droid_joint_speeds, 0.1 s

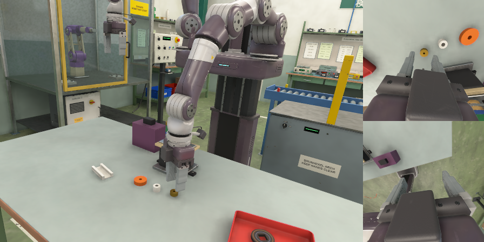R joints 36 3 29 107 -1 40 -36, 325 -384 369, 0 -1 -100, 0 -100 1, 94. L joints -3 72 25 55 1 27 -18, 522 166 48, 0 0 -100, -34 -94 0, 46. Torso joints 879. Base. Camera 1006 547 438, -75 -58 -31, -63 77 7

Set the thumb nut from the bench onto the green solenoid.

[0.00, 0.00, 0.00, 0.00, 0.00, 0.00, 0.00, 0.00, -0.01, 0.16, -0.05, -0.12, -0.01, 0.02, 0.21, 0.51, 0.000, 0.000, 0.000, 0.00]
